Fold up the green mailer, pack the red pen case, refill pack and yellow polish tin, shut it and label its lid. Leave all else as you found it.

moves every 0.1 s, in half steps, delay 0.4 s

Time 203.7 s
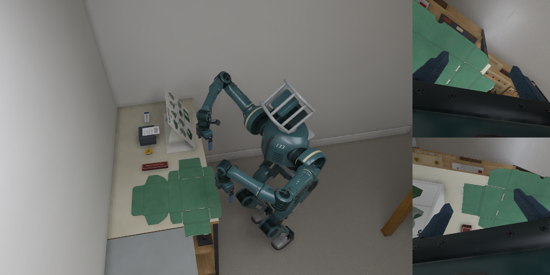C544 R487818566499600499553500415110e516753635 L513833486501600500553500415110e576789446

hold
B501502497
B505506491
B510511481
B515517471
B520522462
B524527454
B528530448
B531533443
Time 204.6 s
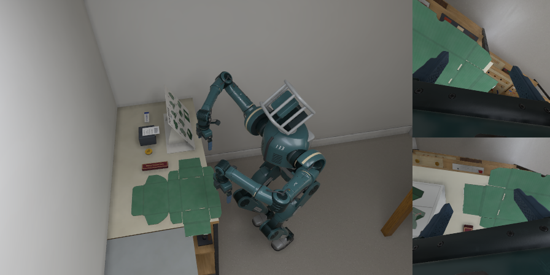C544 R486818567499600499550500413110e517753635 L510833485501600500550500413110e573789444

B533535440
B534536437
B533536437
B532535439
B531533443
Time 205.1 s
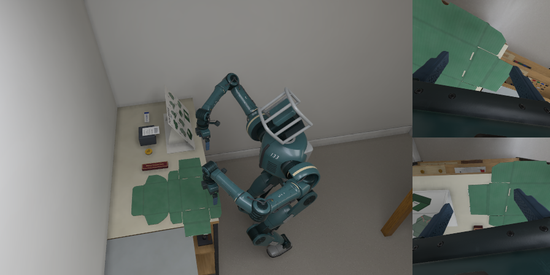C544 R485818568499600499536500407110e527753630 L496833484501600500535500406110e550789433

B529530447
B525527453
B520523461
B516518469
B511512478
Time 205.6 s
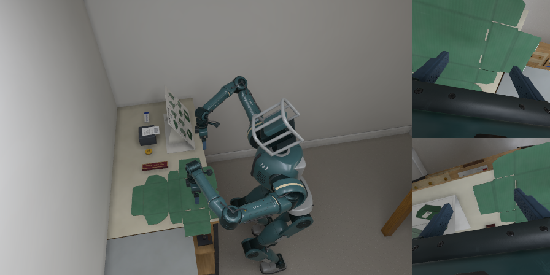C544 R484818571499600500512500401110e539753622 L474833486501600500512500401110e517789424

B506507488
hold
hold
hold
hold
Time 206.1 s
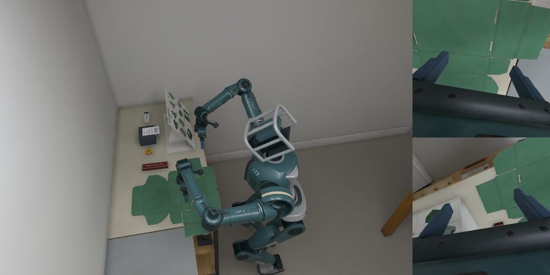C544 R483818572499600500500500400110e545753616 L463833490501600500500500400110e497789423

hold
E502499
E517495
E541489
E559484
E558485
hold
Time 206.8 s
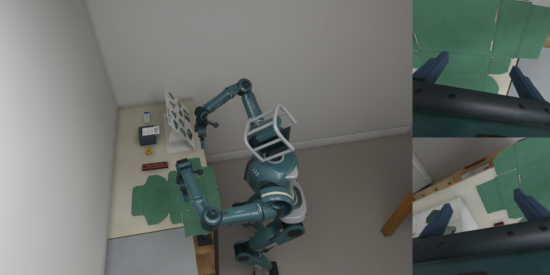C544 R484818572499600500500500400110e545753615 L463833490501600500500500400110e496789423

hold
hold
hold
hold
hold
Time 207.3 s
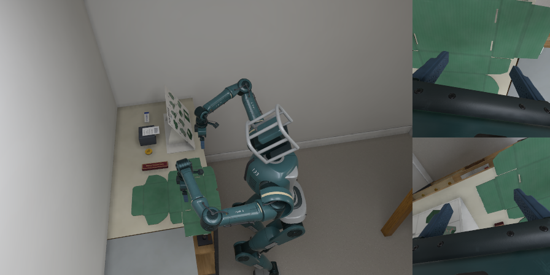C544 R484818572499600500500500400110e545753615 L463833490501600500500500400110e496789423

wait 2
R500500504500502500500
R502498510500506500500
R502494518500512502500
R504492526500518504500
R506492534500524504500
R510492540498528502500e534506516
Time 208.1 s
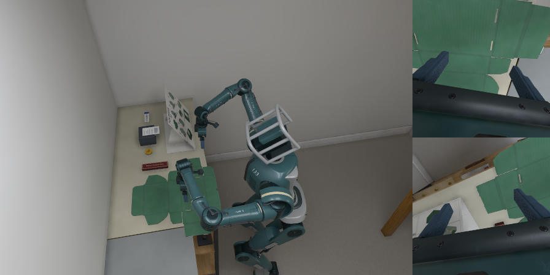C544 R484818573499600500499500400110e545753615 L463833490501600500500500400110e496789423

R512492546498534502500
R514492552496538504500
R516494554494542504500
R520498554494544502500e546524526
R522502552492548502500e546526524
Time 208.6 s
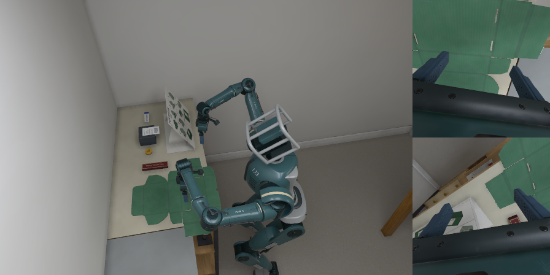C544 R485816581497600499479498402110e551755619 L463833490501600500500500400110e496789423

R524508550490550502500
R524514546488550500500
R524518538486550498500
R522522530484550496500e532558526
R520528520482548494500e524564524
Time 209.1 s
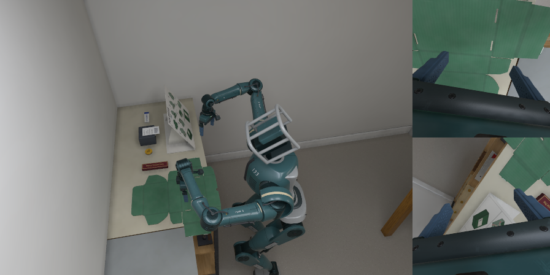C544 R490816595492600495443491418110e562761626 L463833489501600500500500400110e496788423

R516534512482544492500e514568522
R510536500482542490500e506570520
R506536490482540488500e494568516
R500536480484538488500e488570514
R494532470486532486500e474566510
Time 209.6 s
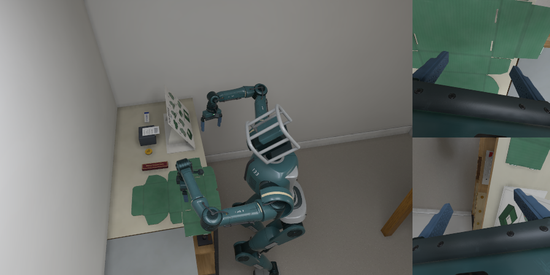C544 R496821603491598483413484453110e572776633 L463833490501600500500500400110e496789423

R490528462488528486500e462558508
R486526458492526484500e456554502
R484518452494524486500e450548500
R482514448498520486500e444536494 Le502498500
R482510448502518486500e440524494
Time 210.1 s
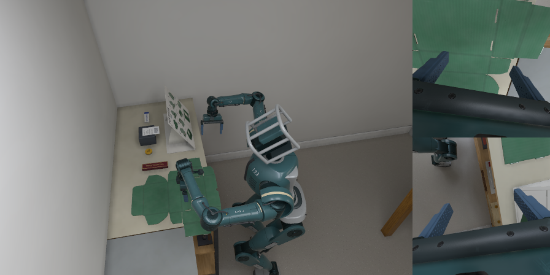C544 R496830598494596471402489486110e570793637 L463833490501600500500500400110e496789423

R480504446506518488500e436512490
R482500448508516490500e440506488
R484496456512514492500e442498486
R486494460514514494500e442496482
R486492462516512496500e446486482
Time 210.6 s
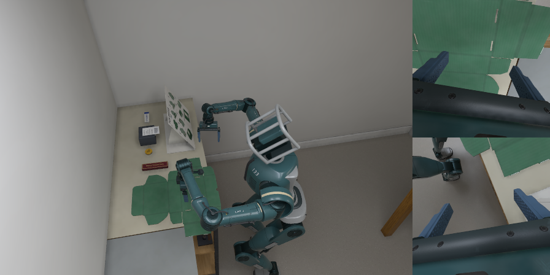C544 R492835587500595469400501504110e557804636 L463833490501600500500500400110e496788423

R488490468516512498500e452480484
R488488474516512500500e456478484
R490490478516512500500e464478482 Le500504500
R492488482516510500500e466474482
R492490486514510502500e474478486
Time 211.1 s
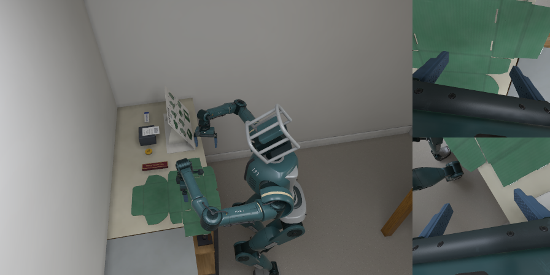C544 R488833575503598481402507519110e542804632 L463833490501600500500500400110e496788423

R492490488512510504500e480478488
R496492492510508502500e484482490
R496492494508506502500e488486492
R496494498506504502500e492490494
R498498498
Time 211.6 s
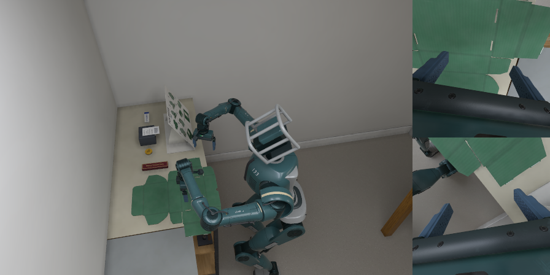C544 R485830570501600494404503529110e532798628 L463833490501600500500500400110e496788423

R500500500502500500500
R500500500
hold
hold
R502504498500512500490 L512502494500468500490
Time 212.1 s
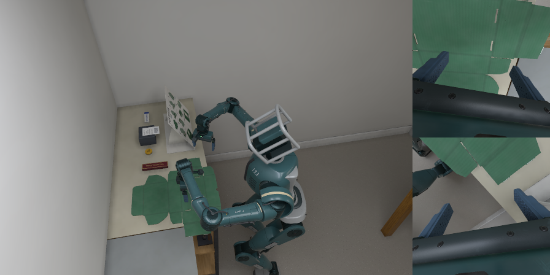C544 R485829568500600500406500533110e529794626 L463833490501600500500500400110e496788423

R502508494500522500480 L524506488500436500480
R502510492500528500500 L530506486500420500500
R502510492500528500478 L530506486500418500471
R502510494500528500500 L530506486500418500500
R502510492500528500486 L530506484502418500461
R500510492500528500500 L530506484502418500500
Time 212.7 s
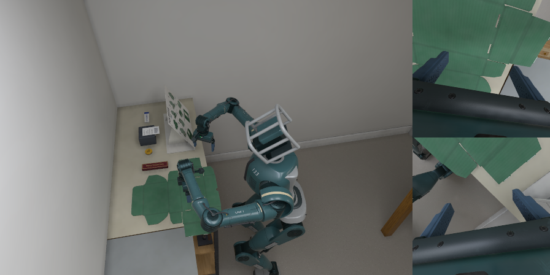C544 R485830568500600500408500540101e529794626 L466833488501600500521500402110e497788421

R500510492500528500489 L530506486500418500467
R502510492500526500500 L530508486500420498500e512488480
R502510494500526500488 L530506486500420498475
R502510494500528500500 L530506486500418500500
R502510494500528500488e500496500 L530506486500418500483
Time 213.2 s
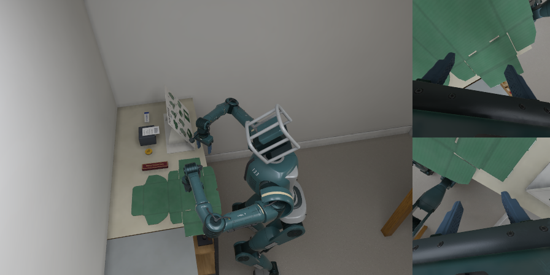C544 R485832566500600500422500562069e528795625 L474835485500600501581500442085e499788414

R502510492500528500500e498494498 L530508486502418500500
R500508492500528500489 L530506486502418500489
R500510492500528500500 L530506486500418500500
R500510494500528502488 L530506486500420500490
R502510494500526500500 L530506486500420500500
